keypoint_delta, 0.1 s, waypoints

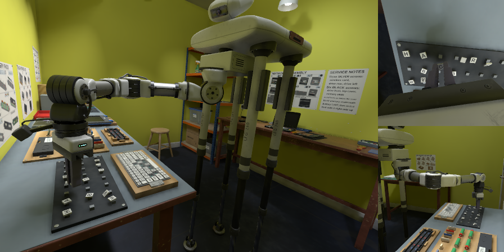R -273 247 398, 0 100 -1, -81 0 58, 14. Base. Camera 284, 2 21 98, 100 -8 0

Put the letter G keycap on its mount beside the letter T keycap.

R563490569495500501505500499 B500500500
